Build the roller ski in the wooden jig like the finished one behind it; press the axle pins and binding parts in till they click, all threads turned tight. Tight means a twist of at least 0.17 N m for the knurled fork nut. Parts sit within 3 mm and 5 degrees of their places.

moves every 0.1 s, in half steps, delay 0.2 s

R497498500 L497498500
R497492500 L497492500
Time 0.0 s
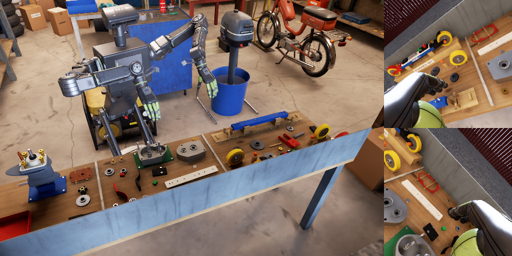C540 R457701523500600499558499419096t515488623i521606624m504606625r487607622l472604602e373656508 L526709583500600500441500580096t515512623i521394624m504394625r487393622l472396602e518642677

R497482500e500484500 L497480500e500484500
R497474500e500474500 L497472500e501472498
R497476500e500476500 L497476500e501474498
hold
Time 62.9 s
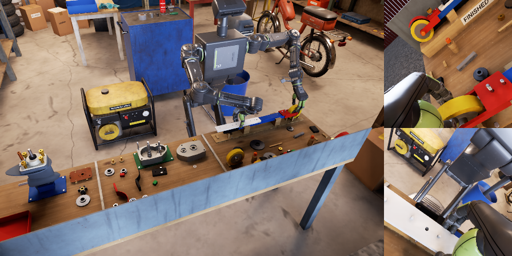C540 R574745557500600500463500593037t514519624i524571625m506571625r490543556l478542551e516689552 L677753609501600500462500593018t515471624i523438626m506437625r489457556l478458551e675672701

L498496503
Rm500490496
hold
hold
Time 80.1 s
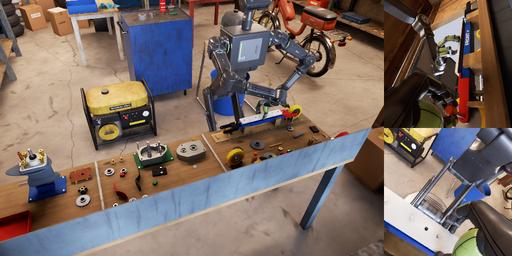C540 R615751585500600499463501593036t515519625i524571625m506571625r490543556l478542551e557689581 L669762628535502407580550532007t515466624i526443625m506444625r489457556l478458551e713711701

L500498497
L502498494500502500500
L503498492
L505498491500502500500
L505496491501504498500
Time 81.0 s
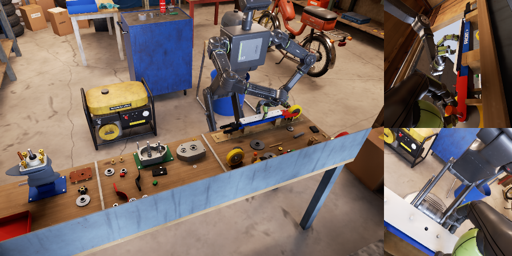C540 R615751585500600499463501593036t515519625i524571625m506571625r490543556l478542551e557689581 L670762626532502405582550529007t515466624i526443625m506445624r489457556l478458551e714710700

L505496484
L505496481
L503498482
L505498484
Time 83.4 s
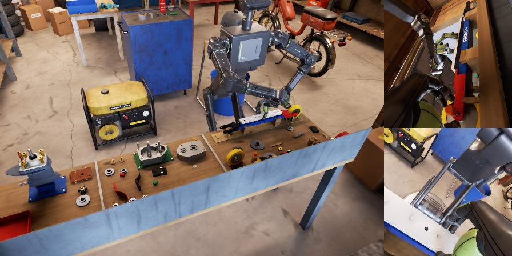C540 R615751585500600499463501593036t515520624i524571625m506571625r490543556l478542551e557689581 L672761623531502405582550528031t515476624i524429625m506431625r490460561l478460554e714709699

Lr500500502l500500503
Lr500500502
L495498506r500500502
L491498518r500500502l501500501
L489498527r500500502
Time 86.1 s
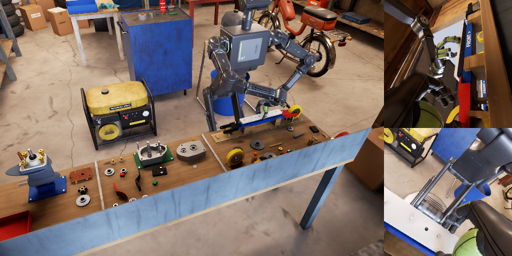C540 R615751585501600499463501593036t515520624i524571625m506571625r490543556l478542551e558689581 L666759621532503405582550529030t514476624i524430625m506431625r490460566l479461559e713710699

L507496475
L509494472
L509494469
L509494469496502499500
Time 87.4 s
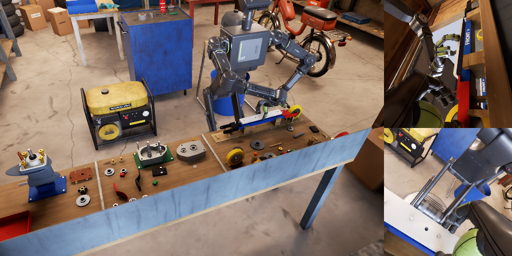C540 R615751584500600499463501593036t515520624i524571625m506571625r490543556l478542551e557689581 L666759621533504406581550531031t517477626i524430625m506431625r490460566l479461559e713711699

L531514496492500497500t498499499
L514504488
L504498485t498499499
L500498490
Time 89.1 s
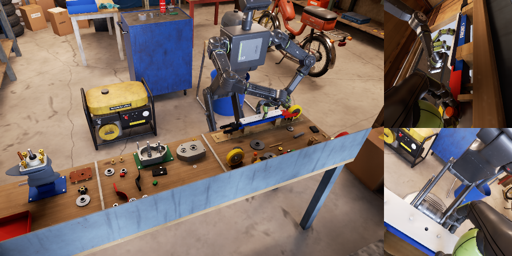C540 R615751585500600499463501593036t515520624i524571625m506571625r490543556l478542551e557689581 L673762619534499406582550529013t515468624i524441626m506439626r490460566l479461559e713712698

Lt501488496i498508497m499509496l501500497
Lt501486495i499509497m499510496r500500497
L498498503r500500497l501499498
Ll500500498
L498498506t502485495r500500497l500500498
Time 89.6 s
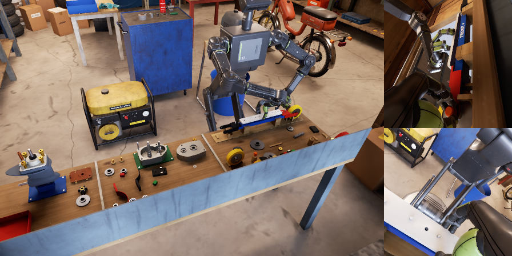C540 R615751585500600499463501593036t515520624i524571625m506571625r490543556l478542551e557689581 L673762619534499406582550529010t515466624i524442625m506441625r490460563l479461557e713712698

L498498506r500500497l500500498
Li498508497m500510496l500499498
L498498503t502483494i497509497m500511496r500499497l500499498
Lt502481493i497510496m499512495l500499498
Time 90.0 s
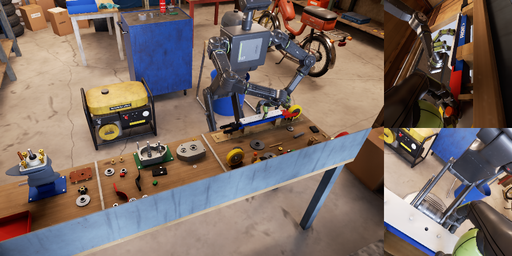C540 R615751585500600499463501593036t515520624i524571625m506571625r490543556l478542551e557689581 L673762619534499406582550528009t515466624i525442625m506441626r490460559l479460554e713712699

Ll500499498
Lt502486495i499508497m499509496
Lt501495499i500503499m501503499l500500501
L499498502500498500500t500501500i500499500m501499500r500500501
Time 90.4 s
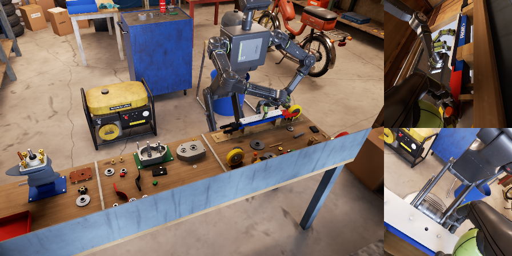C540 R615751585500600499463501593036t515520624i524571625m506571625r490543556l478542551e557689581 L673762619533499406582550528009t515466624i524442625m505441626r490459557l478459551e713712699

Lt500503500i500496500m501496500
L498498503t500505500i500495500m500495500
L494498511t500510500i500490500m500490499r500501503l501502503
L489498524t500506500i499493500m500493499r500502503
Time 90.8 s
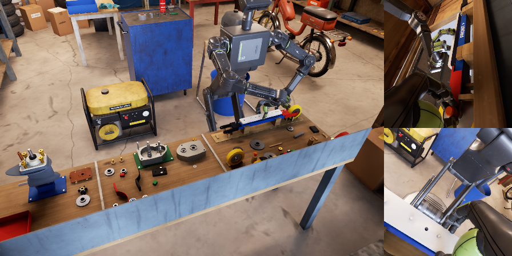C540 R615751585500600499463501593036t515520624i524571625m506571625r490543556l478542551e557689581 L673762620534499406582550529016t515469624i524439625m507437626r490459558l478459553e713712699

L485494536t500515500i499484500m500485499r500500505l500501502
L483488542t500512500i500486500m500488500l500500502
L484482541i500489500m500490500r500499503
L486478532r500500503
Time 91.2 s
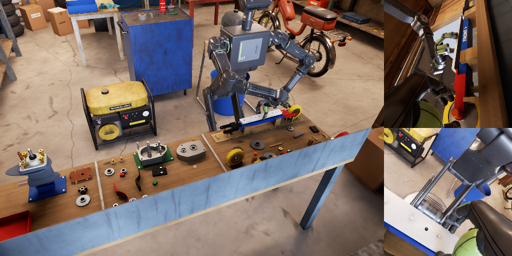C540 R615751585500600499463501593036t515520624i524571625m506571625r490543556l478542551e557689581 L670761627534499406581550529044t515483624i524423626m506423625r490460562l478461556e713711702

L491484518l500500502
L495492506r500500502
hold
Ll501500502
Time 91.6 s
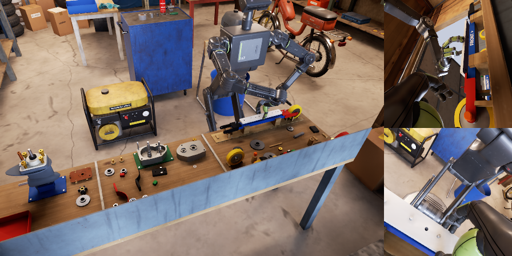C540 R615751585500600499463501593036t515520624i524571625m506571625r490543556l478542551e557689581 L669758631534499406581550529053t515487624i524419626m507419625r490460566l478461558e714709705

hold
R499500502
R499504502498500499500
R499506502 L499498502
R496506502
R498506503
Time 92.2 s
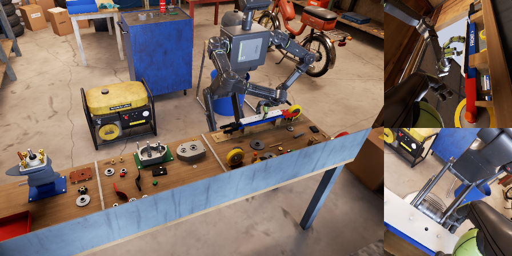C540 R615752585501600499463502593036t515520624i524571625m506571625r490543556l478542551e557690581 L669758631534499406581550529053t515487624i524419626m507419625r490460566l479461560e714710705

R499506502
R499506502
R497506500
R497506500
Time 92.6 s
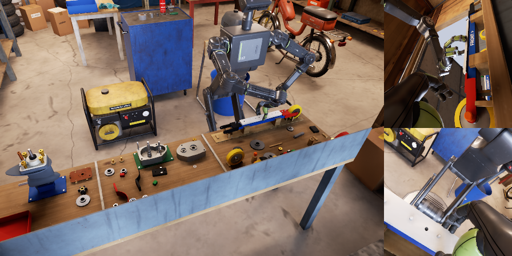C540 R615754585501600499463502593036t515520624i524571625m506571625r490543556l478542551e558691582 L669758631534499406581550529053t515487624i524419626m507419625r490460566l479461560e714709705

R497506500
hold
R499496502
hold
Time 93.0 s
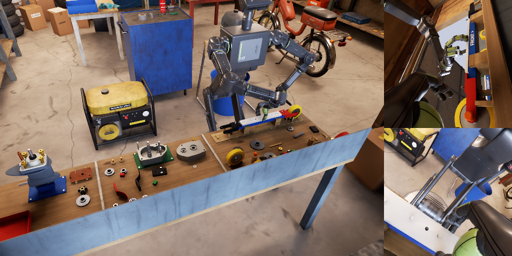C540 R615755585501600499463501593036t515520624i524571625m506571624r490543556l478542551e558691582 L669758631534499406581550529053t515487624i524419626m507419625r490460566l479461560e714709705

R497498500
hold
hold
hold
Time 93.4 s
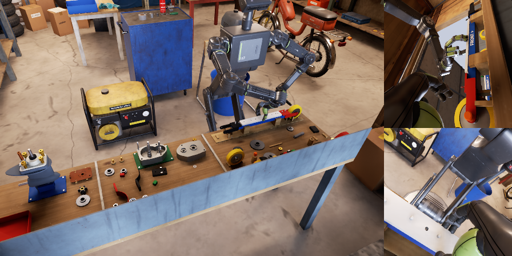C540 R615754585501600499463501593036t515520624i524571625m506571625r490543556l478542551e558691582 L669758631534499406581550529053t515487624i524419626m507419625r490460566l479461560e714709705

R499502502t503531491i499485496m499487496r500500501
R499506502t504541484i498479494m499481493
R498512503t504542484
R496516502i497478494m499480493
R496522502t505542483r500500499
R497526500
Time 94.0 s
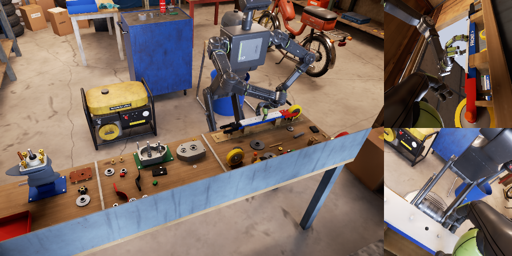C540 R615755585501600499463502593035t515520624i524571625m506571624r490543556l478542551e558692582 L669758631534499406581550529053t515487624i524419626m507419625r490460566l479461560e714709705

R497528500t505542484i497477493
R496528502
R497528500
hold
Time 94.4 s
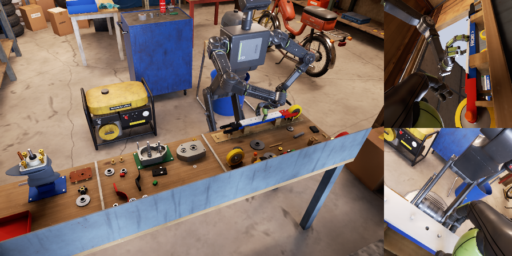C540 R615755585501600499463502593035t515520624i524570625m506571624r490543556l478542551e558692582 L669758631534499406582550529053t515487624i524419626m507419625r490460566l479461560e714710705

hold
R497518500t503535489i498482495m500484495 L498470499502498501500
R497510500t501514498i499493499m500494499 L497440498506492502500
R497506500t500499500i500501500m500501500 L496434495514476505500
R497500500t500497500i500503500m499503500 L494440495520462510500
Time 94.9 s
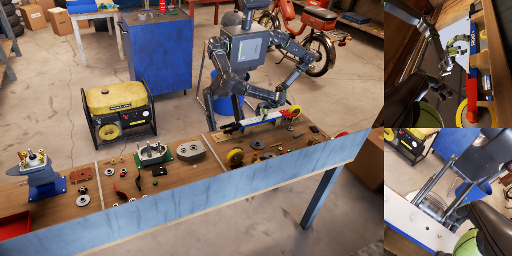C540 R615755585501600499463501593035t515520624i524571625m506571624r490543556l478542551e558692582 L669754631536500407581550531053t515487624i524419626m507419625r490460566l479461560e715706707

Rt500496500i500505500m500505500 L495444491523456516500
R497496500t500492500i500509500m500510501r500499502l500500502 L498446486523456516500
R497478500t500494500r500498506l501498505 L504450475522456517500
R494460495500506500500t500502500i500499500m500501501r500497510l501497508 L510458467520454520500e484540455
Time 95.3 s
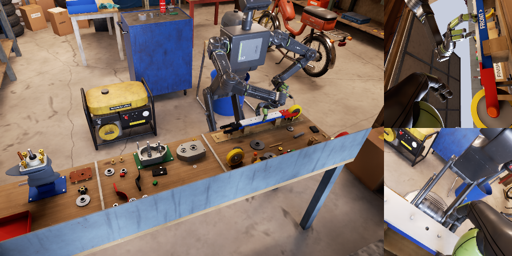C540 R615755585501600499463501593043t515516624i524575625m506575624r490543556l478542551e558692582 L669742630560518422563550559053t515487624i524419626m507419625r490460566l479461560e715705709

R485458481500530500500t501516499i499491499m500492499r500498507l501498506 L515472461519454522500e478548437
R474464465500556500500t500507500i500495500m500496500r500499505l500499504 L518484453517454523500
R462474451500570500500t500502500i500499500m500498500 L518494451515454527500
R457480444501574498500t501513497i499492499m500493499r500500499l500500499e418490495 L519500452512454527500e457550434
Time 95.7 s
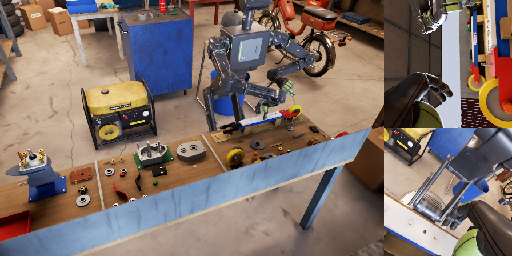C540 R613748582500600498478502597040t515520624i524574625m506576625r490540565l479539559e551689580 L673736623577539450531546583053t515487624i524419626m507419625r490460566l479461560e711715697

R457484441501574498500t500499500i500499500m500498500r500501500l501500500e420488499 L522502451510454526500e448556447
R458484440498574499500 L525504451506454528500e439560455
R458486440500574500500r500500501 L527506452504454528500e432560457
R458486440500572500500i500502500 L528506454502454530500e425554457
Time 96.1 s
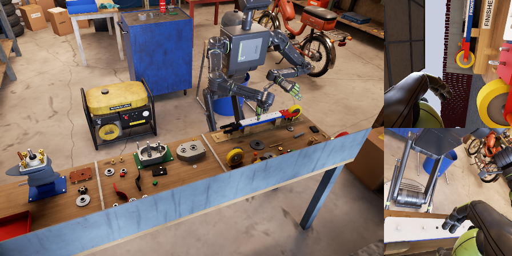C540 R604744569500600499532501595030t515526623i523570625m506572625r490540565l479539559e533687580 L678737613579558481492541591053t515487624i524419626m507419625r490460566l479461560e700727685

R458488440500572500500 L528506454500454530500e419548455
R458486440498572499500 L531506453496454528500e415540450
R458486440500572500500 L533506454495454526500e415530447
R460486441500574500500 L531506456492454527500e418518442
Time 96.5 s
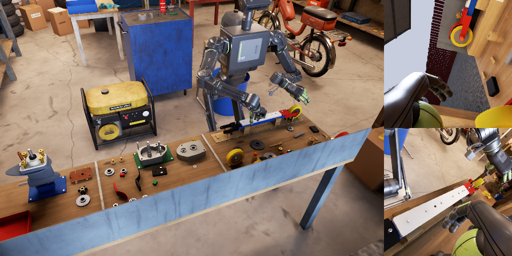C540 R595742556500600499577501564038t515520624i524573625m506574625r490540566l479539559e518685583 L684739604566575508453533582053t515487624i524419626m507419625r490460566l479461560e683737675

R460486441500574500500 L533508457488454526500e436500438
R458486443500572500500 L533508457486452525500
R460486441500572500500 L533506457484452523500
R461486442500574500500 L532508459482454524500
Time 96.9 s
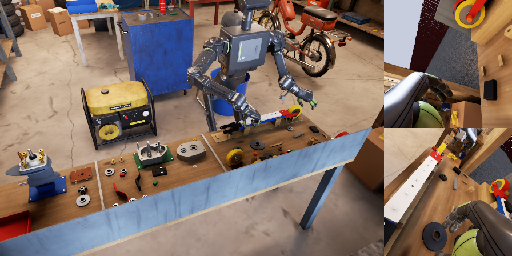C540 R586739542500600499599500514038t515520624i524573625m506574625r490540566l479539559e507683587 L689741594543587522422524558053t515487624i524419626m507419625r490460566l479461560e669738662

R461486442500574500500 L532510462480454523500
R461486442500572500500 L531514463478456519500
R460486441500574500500e489476504 L528520466477456517500
R460488441499574502500 L525526471475454516500
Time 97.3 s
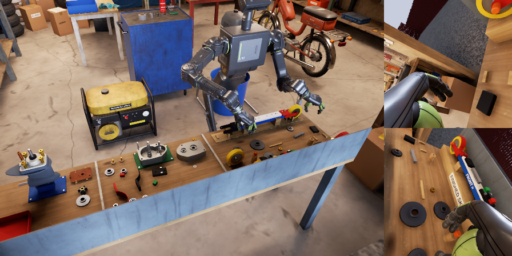C540 R577737529500600500592500460038t515520624i524573625m506574625r490540566l479539559e501680590 L695744585519596521404514525053t515487624i524419626m507419625r490460566l479461560e663732650

R461490442499574502500 L520530477473454515500e501478476
R466498449500570500500 L514536488476458512500e506486489
R475514463500556500500 L510546497482472507500
R486528479500536500500 L503550500492488501500e500508507
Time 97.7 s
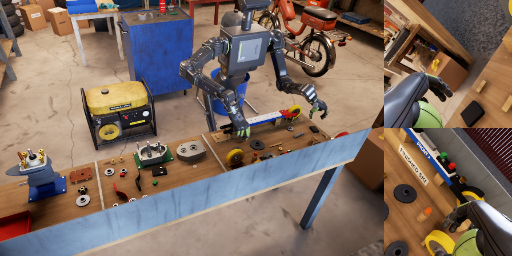C540 R568735516500600500557500418038t515520624i524573625m506574625r490540566l479539559e502676589 L699750578503600507401504489053t515487624i524419626m507419625r490460566l479461560e662728645

R493522492500518500500 L500532503497496500500e506504505
hold
R500498503
hold
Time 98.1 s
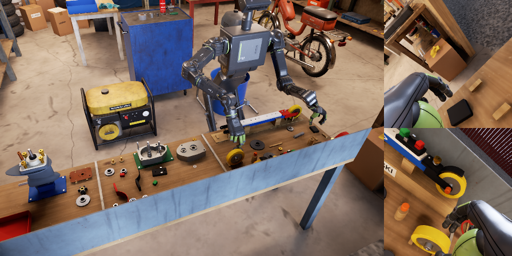C540 R565739511501600500537500407038t515520624i524573625m506574625r490540566l479539559e503677588 L699759577500600501402501480053t515487624i524419626m507419625r490460566l479461560e662729646

hold
hold
R505496504
L505498504
hold
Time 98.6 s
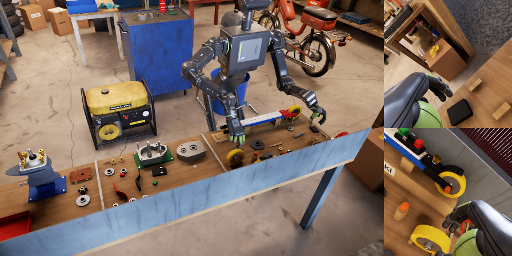C540 R565739511500600500537500407038t515520624i524573625m506574625r490540566l479539559e504677588 L699759577500600501402501480053t515487624i524419626m507419625r490460566l479461560e662729646

R502496504 L502498504
hold
hold
L508516509
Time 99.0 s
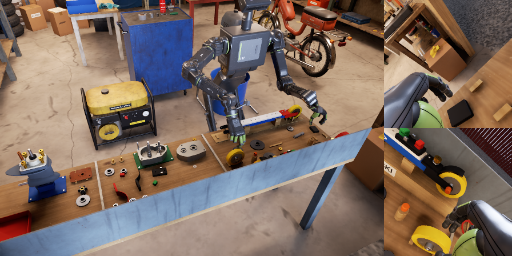C540 R566739511500600500537500407038t515520624i524573625m506574625r490540566l479539559e504677588 L700759578500600501402501480053t515487624i524419626m507419625r490460566l479461560e662729647

L516536515
L518548516
L513548513
L507540508
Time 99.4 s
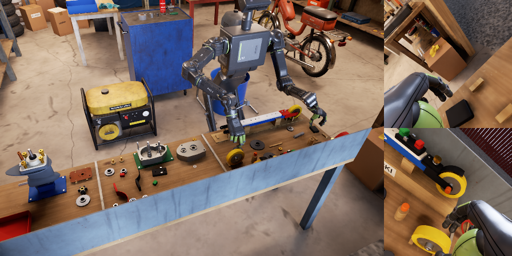C540 R566739511500600500537500407038t515520624i524573625m506574625r490540566l479539559e504677588 L702765580500600501402501480053t515487624i524419626m507419625r490460566l479461560e663732649

L504528505
L500514503
hold
hold
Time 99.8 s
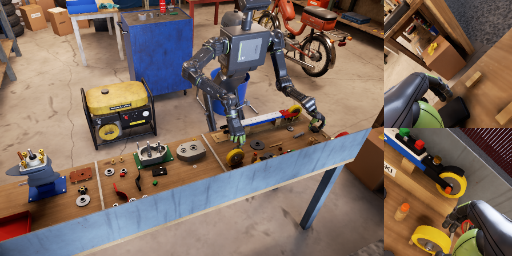C540 R566739511500600500537500407038t515520624i524573625m506574625r490540566l479539559e504677588 L703772580501600501402501480053t515487624i524419626m507419625r490460566l479461560e663733651

Lt500495500i500505500m500505500
L500500503
Lt500495500m500505500
Lt500496500i500505500m500505500
Lt500496500i500506500m500505500
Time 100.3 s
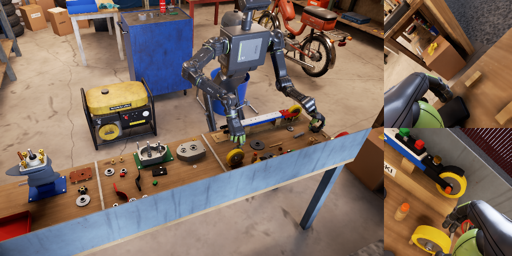C540 R566739511500600500537500407038t515520624i524573625m506574625r490540566l479539559e504677588 L703772580501600501402501480046t515483624i524422626m506423625r490460566l479461560e662733651

Lm500505500
Lt500496500i500506500m500505500
Lt500501500i500506500m499500500
Li500506500m500499500
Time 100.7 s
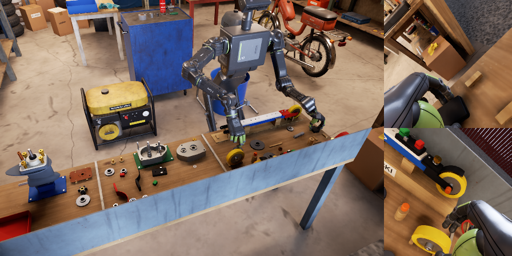C540 R566739511500600500537500407038t515520624i524573625m506574625r490540566l479539559e504677588 L703772580501600501402501480038t515480624i524426626m506428625r490460566l479461560e662733651

Lt500498500i500502500m500502500
Lt501489499i499504499m500506499r500500499l500500499
Lt502481496i499507497m500509497r500500497l500500497
Lt502478494i499510497m500510496
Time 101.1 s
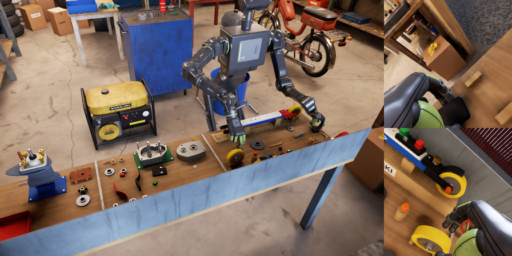C540 R566739511500600500537500407038t515520624i524573625m506574625r490540566l479539559e504677588 L703772580501600501402501480037t515481625i524429626m506428626r490460566l479461560e662733651

Lt502479495r500500497
Li499511498m499511497r500500497l501499498
Lt501480495l501499498
Lr500500497l501499498
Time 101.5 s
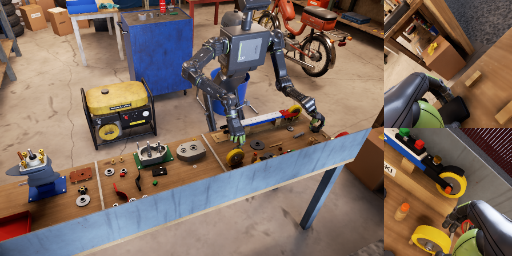C540 R566739511500600500537500407038t515520624i524573625m506574625r490540566l479539559e504677588 L703772580501600501402501480034t515478624i524429625m507430625r490460563l479461557e662733651

Lr500500497l500500498
hold
L500498503r500499497l500500498
L497480500500504500500
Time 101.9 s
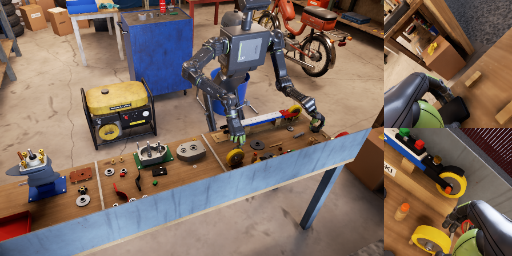C540 R566739511500600500537500407038t515520624i524573625m506574625r490540566l479539559e504677588 L703772580501600501402501480034t515478624i524430625m506430625r491460559l479460554e663733651

L491460495500510500500
L469444484500528500500r499499499l500499498
L444440472500546500500
L422444470500554500500
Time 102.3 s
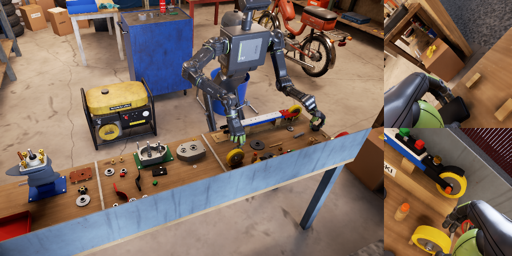C540 R566739511500600500537500407038t515520624i524573625m506574625r490540566l479539559e504677588 L700765578500600501400501490033t515478624i524430625m506430625r491459557l479459552e662733651

L409452478500556500500r500498499e488508506
L402460500500556500500e489518521
L402466523499556502500e489526534
L404472539499556502500e490530543
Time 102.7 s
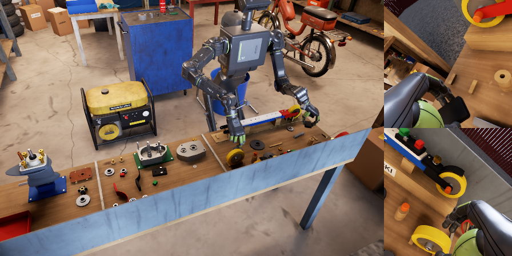C540 R565739511500600500537500407038t515520624i524573625m506574625r490540566l479539559e504677588 L681755574501600501405501531033t515478624i524430625m506430625r490457556l478459551e659735653

L404476549500556500500e493528545
L404478552500556500500
L406478554502556501500
L407480552502556501500
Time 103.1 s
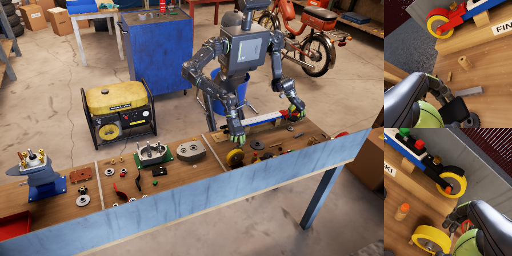C540 R566739511500600500537500407038t515520624i524573625m506574625r490540566l479539559e504677588 L659749583502600500426501567033t515478624i524430625m506430625r490457556l478459551e658742663

L412484548502554501500
L432502539500542503500
L456516527500530503500
L479516514500516500500
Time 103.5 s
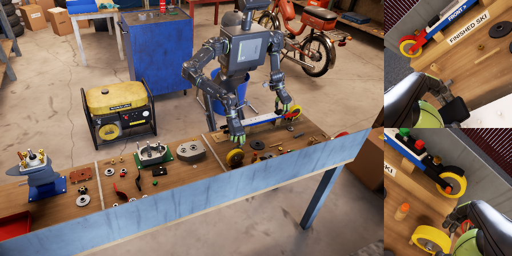C540 R566739511501600500537500407038t515520624i524573625m506574625r490540566l479539559e504677588 L641747593502600500457500590033t515478624i524430625m506430625r490457556l478459551e656745670

hold
hold
hold
R502516491
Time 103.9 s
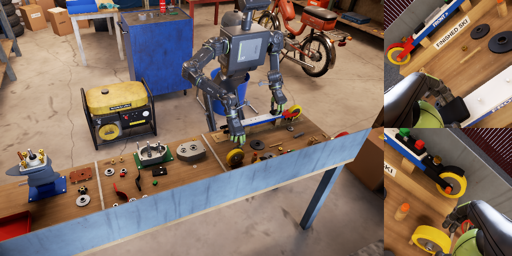C540 R566739511500600500537500407038t515520624i524573625m506574625r490540566l479539559e504677588 L638750594502600500463500593033t515478624i524430625m506430625r490457556l478459551e657746673

R502534481
R501546478 L500498503
R501546483
R500540493497502500500
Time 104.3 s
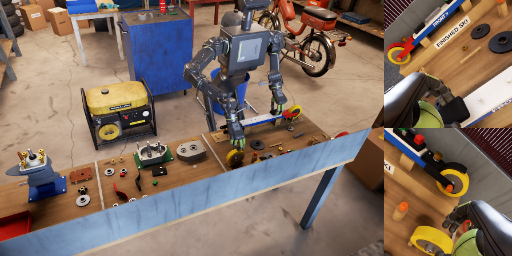C540 R566746508500600500537500407038t515520624i524573625m506574625r490540566l479539559e508680586 L638750594502600500463500593033t515478624i524430625m506430625r490457556l478459551e657746673

R500528500
R500514503
R500502503500500500500
hold
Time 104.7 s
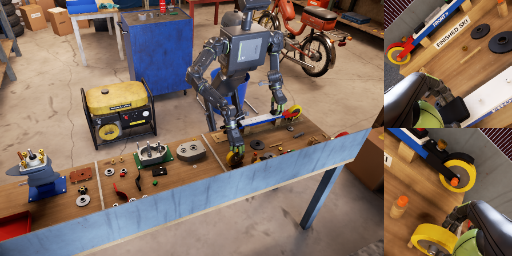C540 R566753506500600499536499407038t515520624i524573625m506574625r490540566l479539559e510684586 L638750594502600500463500593033t515478624i524430625m506430625r490457556l478459551e657746673

Rt500505500i500496500m500495500
hold
Ri500496500
Rt500504500i500496500m500495500
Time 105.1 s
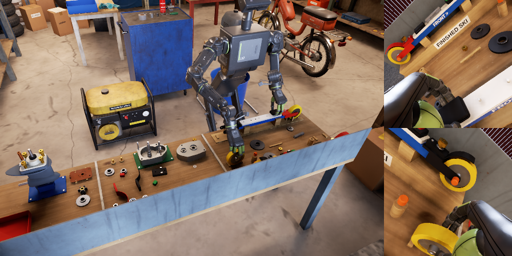C540 R566753506500600500537499407032t515523624i524571625m506570625r490540566l479539559e510684586 L638750594502600500463500593033t515478624i524430625m506430625r490457556l478459551e657746673

Rt500503500i500496500
Rt500503500i500496500m500496500
Rt500503500i500496500m500495500
Rt500504500i500496500m500495500
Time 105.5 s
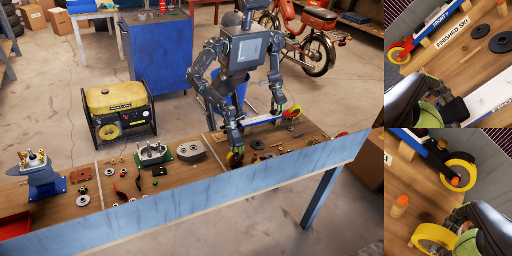C540 R566753506500600499537499407024t515527624i524566625m506566625r490540566l479539559e510684586 L638750594502600500463500593033t515478624i524430625m506430625r490457556l478459551e657746673

Rt500499500i500495500m500501500
Rt500503499i500499499m500498499
Rt501512497i499496499m500494498r500500498l500500498
Rt502522493i499493497m500490496r500500497
